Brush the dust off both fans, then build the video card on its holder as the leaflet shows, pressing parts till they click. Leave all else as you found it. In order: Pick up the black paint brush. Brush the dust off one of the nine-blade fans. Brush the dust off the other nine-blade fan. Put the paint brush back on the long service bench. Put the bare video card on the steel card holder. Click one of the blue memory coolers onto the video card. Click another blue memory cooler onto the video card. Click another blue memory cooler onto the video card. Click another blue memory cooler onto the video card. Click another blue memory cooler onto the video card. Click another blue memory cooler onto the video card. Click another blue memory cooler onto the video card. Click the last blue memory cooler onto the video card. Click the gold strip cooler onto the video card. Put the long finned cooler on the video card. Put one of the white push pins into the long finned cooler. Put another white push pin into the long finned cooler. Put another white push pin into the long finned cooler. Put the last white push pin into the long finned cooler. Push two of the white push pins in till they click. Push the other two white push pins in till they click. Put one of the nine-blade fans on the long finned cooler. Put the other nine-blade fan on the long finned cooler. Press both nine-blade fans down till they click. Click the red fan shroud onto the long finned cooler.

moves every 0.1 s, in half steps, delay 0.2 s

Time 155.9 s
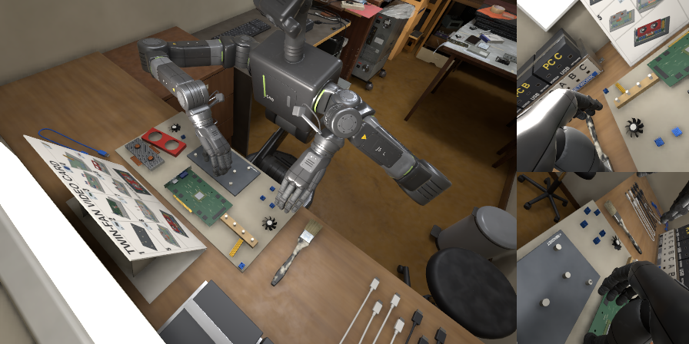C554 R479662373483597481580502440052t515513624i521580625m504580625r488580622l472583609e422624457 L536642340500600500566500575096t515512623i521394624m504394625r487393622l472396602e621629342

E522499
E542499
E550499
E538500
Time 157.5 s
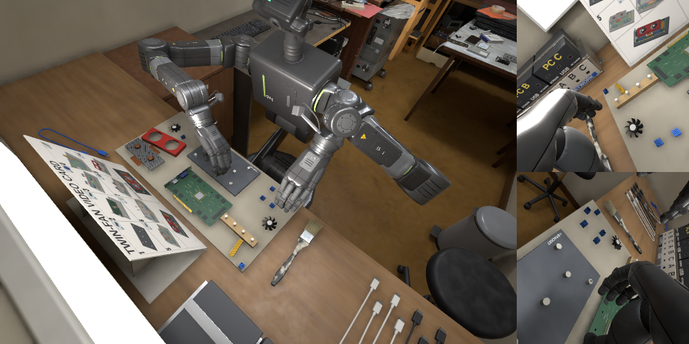C554 R479662373483597481580502440052t515513624i521580625m504580625r488580622l472583609e422624457 L535642340500600500566500575096t515512623i520394624m504402625r488397622l472396603e621629342

Lm501511470r502521459l503532455
Lr501503482l501506468
Lr501500496l500499491
Lr500500498l501500498
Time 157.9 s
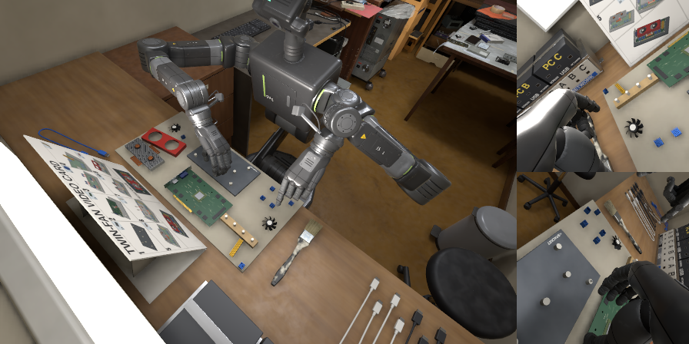C554 R479662373483597481580502440052t515513624i521580625m504580625r488580622l472583609e422624457 L535642340500600500566500575072t515512623i515395624m506456578r489460575l478463572e621629342

Lr500499496l501500497
hold
R500496503 L500496503t500498501i500508502
R498478504500502500500 L493482504500496500500t500493502i500513502r500500499
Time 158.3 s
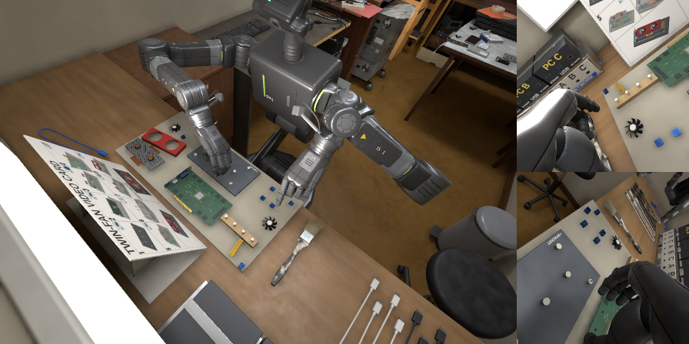C554 R479662373483597481580502440052t515513624i521580625m504580625r488580622l472583609e422624457 L535642340500600500566500575072t515512623i515395624m506456575r490460569l479462562e621629342

R494456508500508500500 L481468507500488500500t500488501i500516497
R475446520502526496500 L449470513500466500500t500487501i500512494e404476459
R455448537504548493500 L413482519500442500500t500490500i500511487e356448455
R439464549506564492500 L388496523499428499500i501511485e338422465
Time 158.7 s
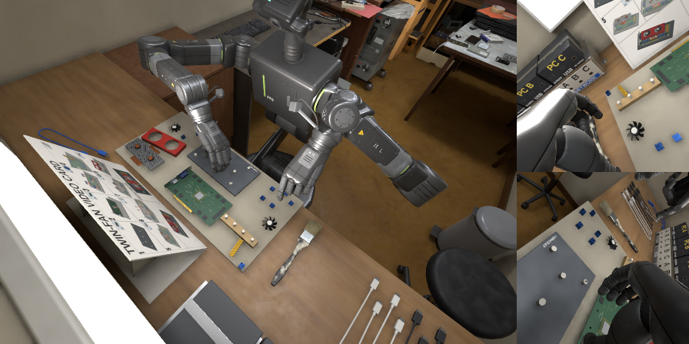C554 R479658373483597481579502439052t515513624i521580625m504580625r488580622l472583609e422622458 L534639340500600500563500577060t515507624i515408625m506456575r490460566l479461559e617628340

R433480555506572492500 L382504523499424499500t500499498i501511489e343392494
R433490555505574490500 L383506522499422499500t500495493i500503494
R433492555503576489500 L385506521499418499500t500490486i500502499e345388542
R432490556502576487500 L383508522497418500500t500489483i500503500e345400560
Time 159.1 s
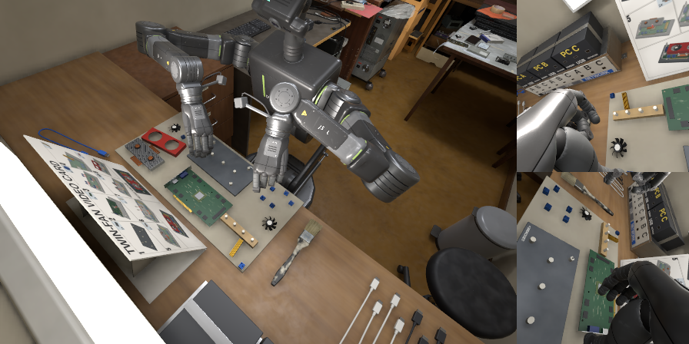C554 R468651382483598492549501413052t515513624i521580625m504580625r488580622l472583609e419615469 L514638344500600501524499597041t515496625i516423609m506456575r490460566l479461559e587614334

R430490557499576487500 L386508522497420500500t501490487e348424575
R433494557499574487500 L389514522499424501500t500497499i500502500m500500499e352456582
R432494556498576489500 L389520519499426501500t500492500i501510497m500500497r500500498l500500499e354480590
R433494555496574490500 L408546516499436501500t500496499i500500499m500500499r500500499l500500501e377498585
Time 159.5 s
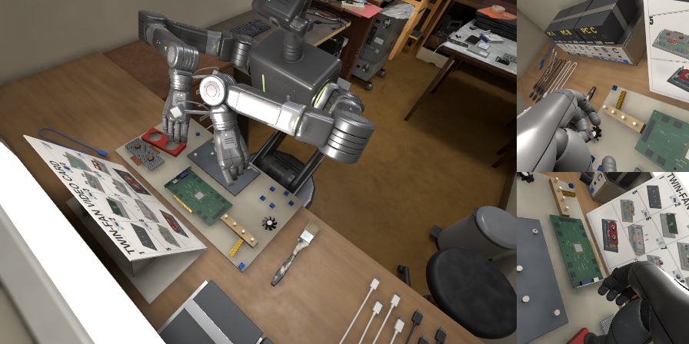C554 R454650393490599500499500400052t515513624i521580625m504580625r488580622l472583609e417613483 L491640348501600501468500595027t516484608i516427608m506456575r490460566l479461559e556594345

R438496553495572491500 L429574512500450503500t500494497i501506498m500500499r500500499l500500499e400522566
R451508544496558493500 L457598507500468503500t502487494i502511495m500500498r500500497l500499498e434546532
R468516527499540496500 L476606504500482503500t501501499i500497501m500500501r500500501l500500501
R484514512501522499500 L490594501i499493502l500500501e475570485
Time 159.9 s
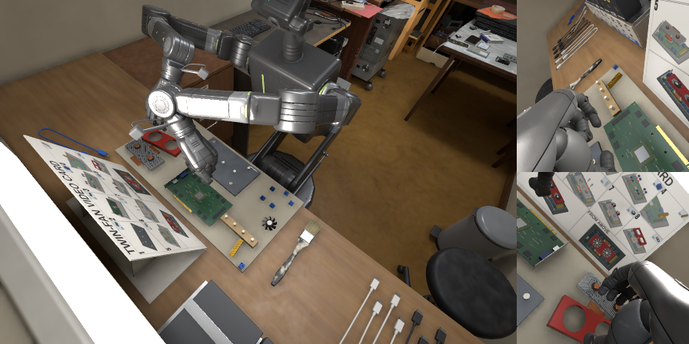C554 R439650406499600500445499417052t515513624i521580625m504580625r488580622l472583609e418613495 L470652351501600500428500569018t516477607i517432606m506456573r490460565l479461559e531593362

R496504504500508500500 L499570501r500500502
L504538502i499496501
hold
hold
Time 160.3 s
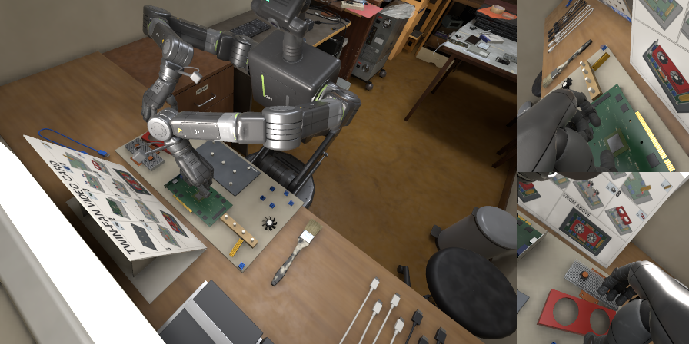C554 R435652408500600499433500425052t515513624i521580625m504580625r488580622l472583609e418615498 L468670352500600500424500565021t517478606i517428607m506456574r490460566l479461559e525605361

hold
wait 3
R507496499 L506496500
hold
L504496499
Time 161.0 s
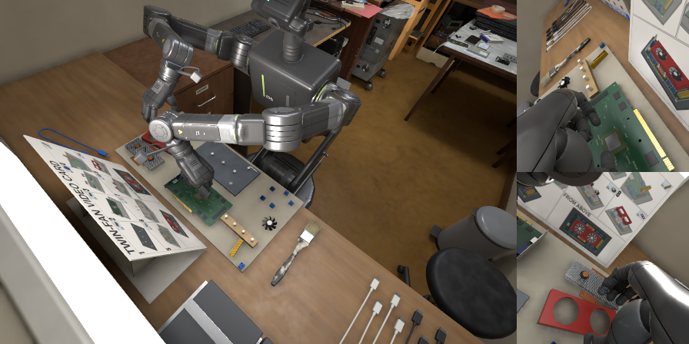C554 R436652409500600500434500425052t515513624i521580625m504580625r488580622l472583609e418615498 L468670352500600500425500566021t517478606i517428607m506456574r490460566l479461559e525606360

hold
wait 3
Rt500496501i499506501m500492497r500497499l500499500
Rt500487501i497515501m500478485r500478490l502487499
Rt500479500i495520500m501468466r501464472l506464487
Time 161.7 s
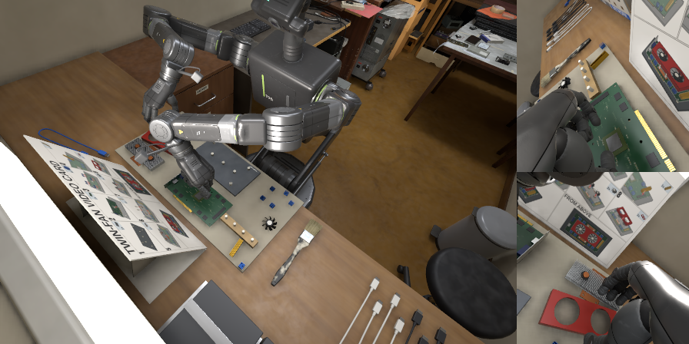C554 R436652408500600499434500425052t515513624i521580625m504580625r488580622l472583609e418615498 L468670352500600500425500566021t517478606i517428607m506456574r490460566l479461559e525606360

Rt500479498i495519497m502472455r503464456l507457464
Rt501487498m502485469r502481456l503472455
Rm501496487r500495473l501490466
Rm501499494r500501488l500500483
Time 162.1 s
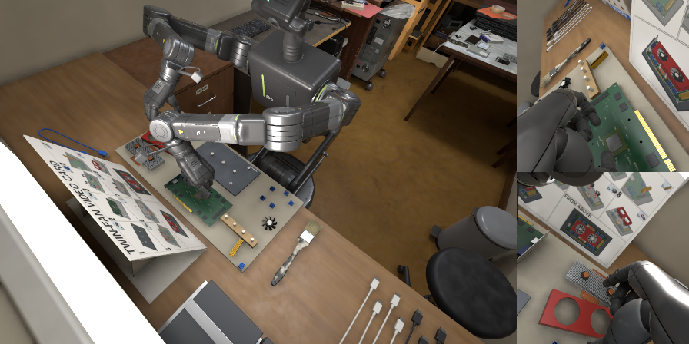C554 R436652408500600499434500425066t514494624i517601625m505548593r489545595l478548596e418615498 L468670352500600500425500566021t517478606i517428607m506456574r490460566l479461559e525606360

Rt500499500m500500495
Rm500500496l500501497
Rl501501499
R503492500500498500500t500504501i500496500 L503504500500498500500
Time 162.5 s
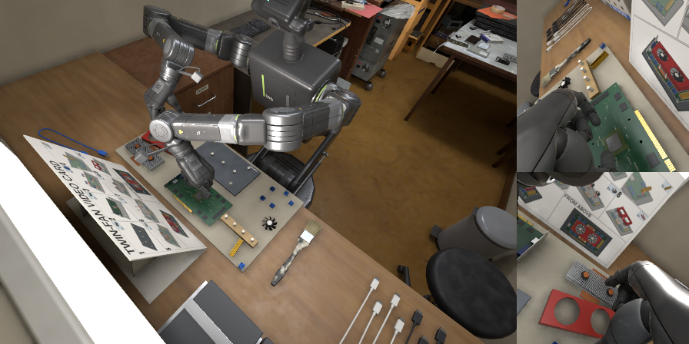C554 R436652408500600499434500425069t515488623i515602625m506543576r490540567l478538561e418615498 L468670352500600500425500566021t517478606i517428607m506456574r490460566l479461559e525606360

R503478503500492500500t500510501i500491500 L504518499
R504468507500478500500t500513501i500490500 L503532497
R504476516501456501500t500514501 L503536497
R502488523501438501500t500512500i500493499 L503532500
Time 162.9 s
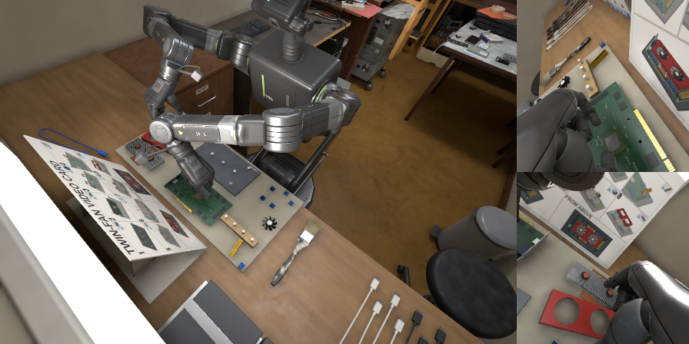C554 R436650409500600500435500424063t515492624i515596627m506543574r490540566l479539560e418615498 L468672351500600500424500565021t517478606i517428607m506456574r490460566l479461559e525607360

R502500526500428500500t500512500i500489500e508528564 L503520500
R503506527497424500500t500511500i500488500e511528558 Lt500496500i500504500
R503508527499424501500t500511500i500488500e510524546 Lt500495500i500505500
R505510526500422500500t500510500i500488500 L503498500
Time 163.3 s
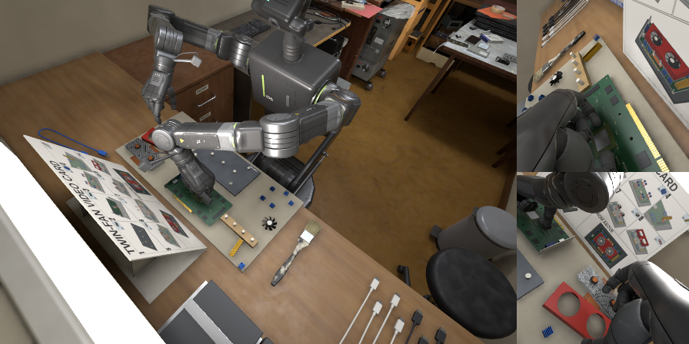C554 R436648412500600501469501405042t515508624i515585625m506543574r490540566l479539560e419618508 L468678351500600500424500565021t517478606i517428607m506456574r490460566l479461559e524611359

R503514527500422500500t500509500i500488500 Lt500499500i500500501
R503526527500424500500t500509500i500493500 L503500500t500497498i501505498m500500499r500500499l500500499
R502548523500430500500t500509500i500494500 Lt501490496i502511495m500500497r500500497l500500498
R502566517500444500500t500504499i500493499r500500499l500500499 Lt501484493i503516492l501500497
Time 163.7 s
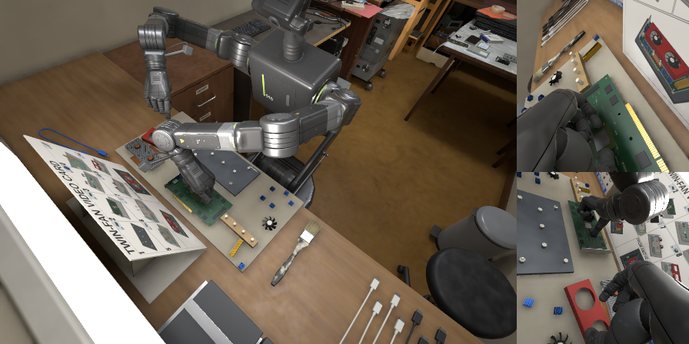C554 R437650417500600500515500401024t515519625i515572626m506543574r490540566l479539560e420623515 L468678351500600500424500565017t517476607i517431608m506456574r490460566l479461559e524610359

R502566511500466500500t500500499i500498500 Lt501484494m500500497r500500497
R503548506t500501499i500498499 Lt501482493i503517492m500500497r500500497l501499497
R504524502t501512497i502489496m500500498r500500499l500500499 Lm500500497
Rt500502501i500501500m500501500r500500501l500500501 Lm500500497r500500497l500499498
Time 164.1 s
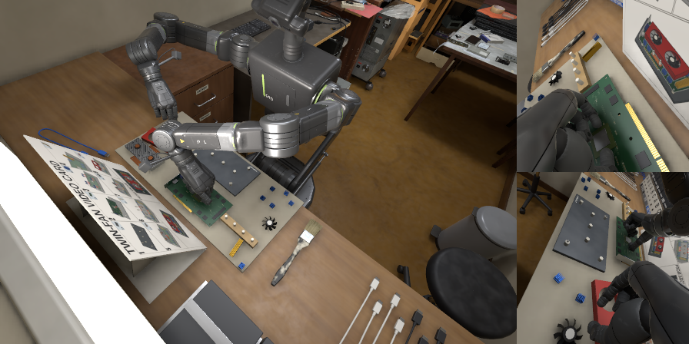C554 R437662421501600500557500418011t515527624i515563625m506543574r490540566l479539559e420628515 L468678351500600500424500565017t517476606i517431607m506456571r490460563l479461557e524611359

R503498500t500502500i500497500m500500499r501500500l501500500 Lm500500497r500500497l500500498
Rt500510497i501490497m500500498r500500498l501500498
Rt500498501i499504501m500500501r500500501l501500500 L501492501m501500497r500499498l500499498
R503498500r500500501l500500501 L503482503499502501500
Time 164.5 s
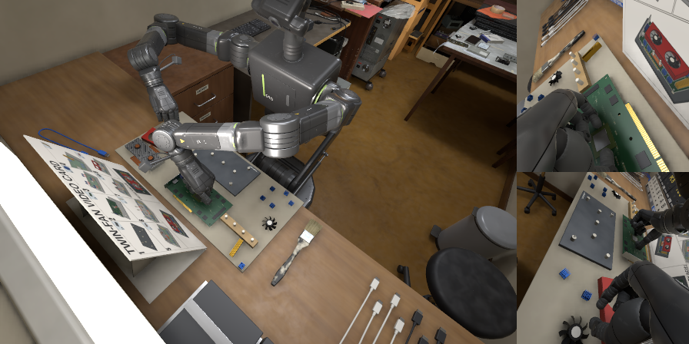C554 R437665422500600500558500418006t515531624i516561624m506544574r490540566l478539559e420629516 L468678351500600500424500565017t517476606i517431607m506456567r490460559l479460554e524610359

Ri498511503m500500502 L505468506499512501500
L510462510500528500500i503517492m500499498r499499499l500499499
L512466519500550500500
L516478526500566500500e536458486
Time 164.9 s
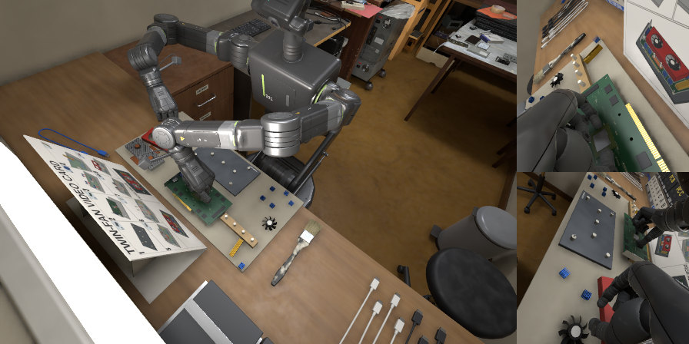C554 R437666422501600500558500418008t515530624i515563625m506544575r490540566l479539560e420629516 L468676352500600500426500567017t517476607i517431607m507456564r490459558l478459552e525609359

Re500494500 L516488529500574500500r500499499l500500499
L516492529501576499500
L517494530501578499500
L517494530501578501500
